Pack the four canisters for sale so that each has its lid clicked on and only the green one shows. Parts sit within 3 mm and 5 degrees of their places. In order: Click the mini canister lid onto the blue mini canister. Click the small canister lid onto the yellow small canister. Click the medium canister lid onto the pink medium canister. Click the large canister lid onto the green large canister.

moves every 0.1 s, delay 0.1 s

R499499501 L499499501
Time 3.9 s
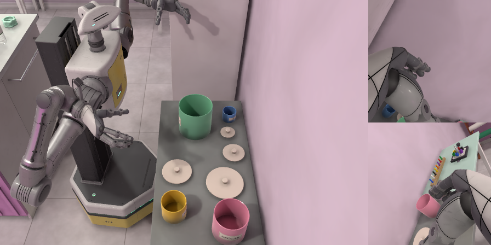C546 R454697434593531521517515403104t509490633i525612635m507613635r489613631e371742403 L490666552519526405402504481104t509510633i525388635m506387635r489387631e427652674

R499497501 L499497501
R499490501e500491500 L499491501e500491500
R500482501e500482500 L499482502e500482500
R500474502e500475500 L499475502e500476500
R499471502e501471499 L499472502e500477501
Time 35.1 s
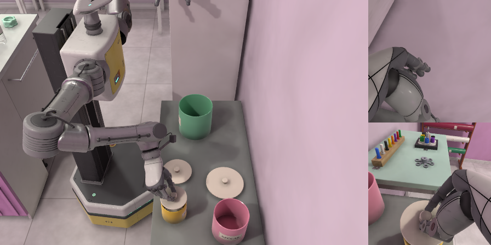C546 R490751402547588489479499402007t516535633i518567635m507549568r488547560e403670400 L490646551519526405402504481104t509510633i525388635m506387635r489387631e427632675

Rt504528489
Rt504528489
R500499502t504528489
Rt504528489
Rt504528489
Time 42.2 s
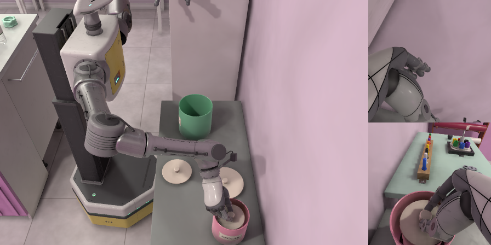C546 R539755385547588489477500403006t516536633i519568636m507549567r488547560e444674404 L490646551519526405402504481104t509510633i525388635m506387635r489387631e427632675

Rt514527489i503471488
Rt514527488i504472488
Rt514527488i505473489
Rt514527488
Rt514527488
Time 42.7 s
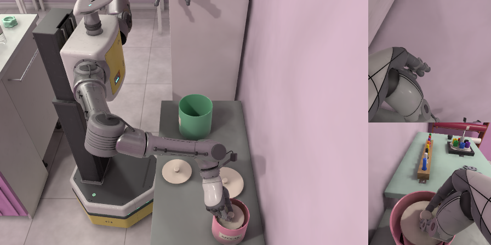C546 R539755385547588489477500403006t516536633i516568636m507549567r488547560e444674404 L490646551519526405402504481104t509510633i525388635m506387635r489387631e427632675

Rt514527489
Rt514527489
Rt514527489
Rt514527489
R500499501t513524491i504475491
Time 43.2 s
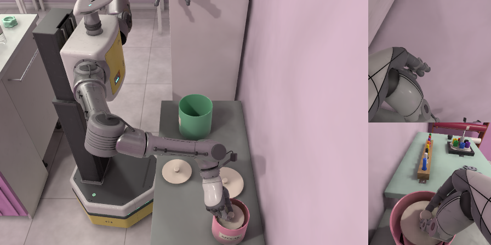C546 R539755385547588489477500403006t516536633i517568636m507549567r488547560e444674404 L490646551519526405402504481104t509510633i525388635m506387635r489387631e427632675

R501500502t511521492i503477492
R501500502t511520493i503479493
R500501502t510518494i503480493
R499501501t506510497i502489496
Rt501501500i500499500
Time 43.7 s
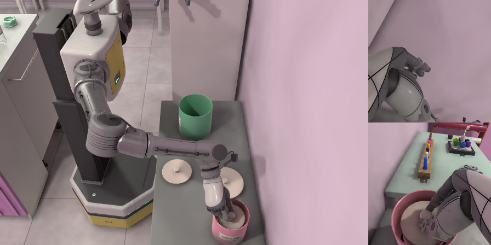C546 R539755386547588489477500403007t516536633i516568636m507549567r488547560e445675404 L490646551519526405402504481104t509510633i525388635m506387635r489387631e427632675

Rt500501500i500501500
Rt500500499i500501500
Rt500500499i500501500
hold
Rt500497500i500504500
Rt499495501m500499505r500498505
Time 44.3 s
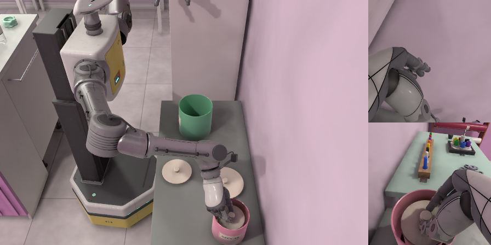C546 R539756385547588489477500403010t516533633i516571636m507549567r488547560e445675404 L490646552519526405402504481104t509510633i525388635m506387635r489387631e427632675

Rt499495501i500502500r501497507
Rm500500506r501497507
Rm500500505r500499506
Rm500500505r500500504
Rm499501504r500500503
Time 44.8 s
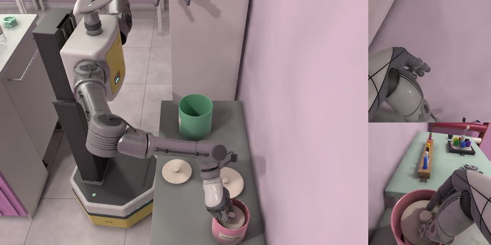C546 R539756385547588489477500403016t515528634i516574636m507547575r489544569e445675404 L490646551519526405402504481104t509510633i525388635m506387635r489387631e427632675

Rm500500502
Rm500500502
R499494501m500500502
R499485501m500500502e499494501
R496476505500501500500t500497500i500502499e496490501
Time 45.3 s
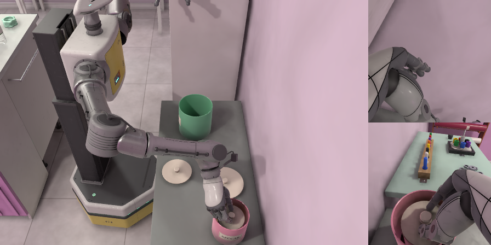C546 R539755385547588489477500403017t515528634i516574636m507548579r489543571e444675404 L490646551519526405402504481104t509510633i525388635m506387635r489387631e427632675

R491471513500502500500e493487501
R482476523500502500500i500502500
R473489534500502501500
R468501541500502501500
R467509543
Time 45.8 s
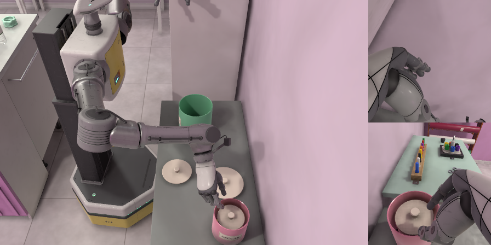C546 R531745396546588488474500403021t514525634i516576636m507548580r489543571e439669404 L490646552519526405402504481104t509510633i525388635m506387635r489387631e427632675

R467513543500502500500
R466516543
R466517543501502501500
R466518543
R466518543e519503506
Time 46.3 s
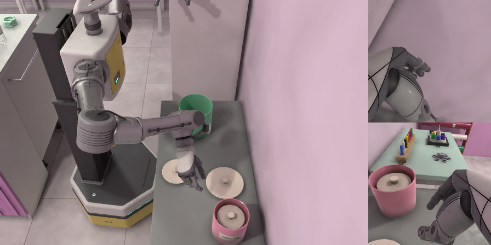C546 R514753417546588486471500404021t514525634i516576636m507548580r489543571e439670403 L490646552519526405402504481104t509510633i525388635m506387635r489387631e427632675

R467517542500502501500
R467517543
R467518543500502502500
R467517541
R469516538501502501500
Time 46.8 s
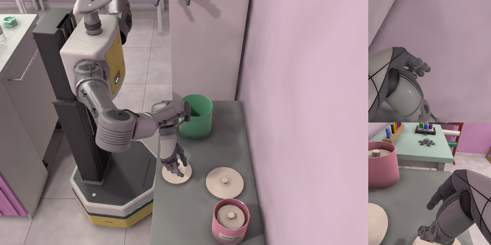C546 R498762438545588485469500405021t514525634i516576636m507548580r489543571e451673407 L490646552519526405402504481104t509510633i525388635m506387635r489387631e427632675

R474514533e536515518
R481510525e532508520
R488506516e523501516
R494502507
R497500502
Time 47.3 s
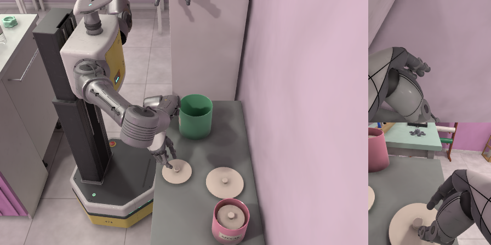C546 R488767451544588485468500405021t514525634i516576636m507548580r489543571e467679415 L490646552519526405402504481104t509510633i525388635m506387635r489387631e427632675

hold
hold
hold
R503508498
R507516496
R508518495
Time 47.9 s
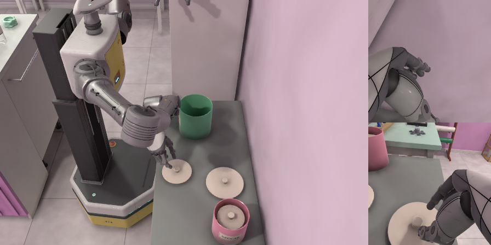C546 R489768451544589485468500405021t514525634i516576636m507548580r489543571e468679415 L490646552519526405402504481104t509510633i525388635m506387635r489387631e427631675

R507515496
R505512497499500500500
R504510499
R502505500
hold
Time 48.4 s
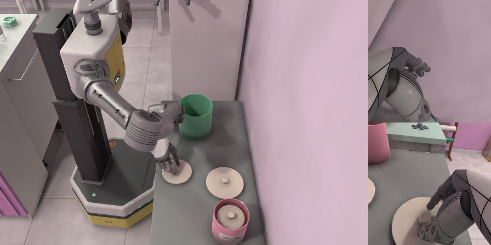C546 R492776449544589484467499405021t514525634i516576636m507548580r489543571e470684416 L490646552519526405402504481104t509510633i525388635m506387635r489387631e427632675

R499499500
Rt501504500i500495500
Rt501507500i500492500
Rt502510500i500494499
Rt500504500i500493499
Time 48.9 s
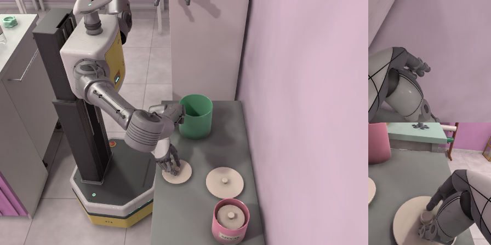C546 R493776449544589484468499405015t515528634i516572636m507548580r489543571e470685416 L490646552519526405402504481104t509510633i525388635m506387635r489387631e427632675

Rt500503500i500495500
Rt500503499i501494499
Rt501516495i502485495m500499497r500500497
Rt502525491i504476490
Rt502523492i503480492m500500496r500500497
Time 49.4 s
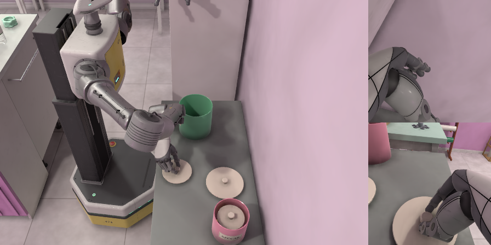C546 R493776449544589484468499405008t516533634i517567635m507547579r489543571e470685416 L490646552519526405402504481104t509510633i525388635m506387635r489387631e427632675

Rt502523492i504479492m500500497r500500497
Rt502521493m500500497r500500497
Rt502521493i504480493m500500497r500500497
Rt502520493i503481493m500500497r500501497
R499494500t502527490i503475490m500500497r500501497
